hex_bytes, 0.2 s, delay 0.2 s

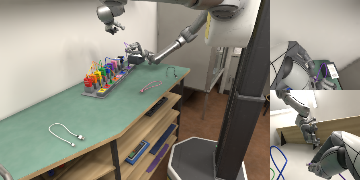R -73 354 1265, -95 4 -30, 5 -96 -27, 0, tips 18 46 134, 17 60 137, 7 48 68, -11 47 60. L -105 195 1194, 66 51 55, 73 -25 -63, 22, tips 15 -23 124, 17 -75 123, 7 -47 80, -11 -44 72. Base. Camera 1373, -2 48 88, 100 4 0

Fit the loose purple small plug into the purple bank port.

8078417F49246E8774FEA8008008008008008008008008008008008006969356F98A86C4822D918038288067F57DD815800800800800800800800800800
